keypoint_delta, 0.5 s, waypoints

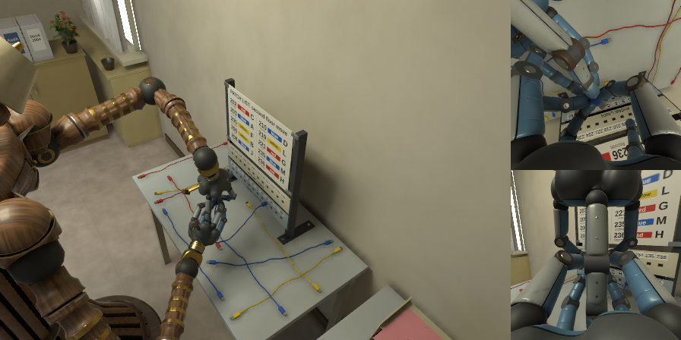R -138 1022 979, 33 -31 89, 74 67 -4, 17, tips 0 -17 179, 18 0 179, 0 19 179, -20 0 179. L -127 1020 1007, 11 95 29, -94 0 35, 7, tips 0 14 161, 116 0 177, -1 -13 161, -116 0 177. Base. Camera 2049, 1 65 76, 100 -2 0

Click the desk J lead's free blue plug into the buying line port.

R499499500512511500491493500t500507498i491500498m500492499r508500498 L500500500508500497494500503t500492495i500500500m499512492r500500500 B500500500
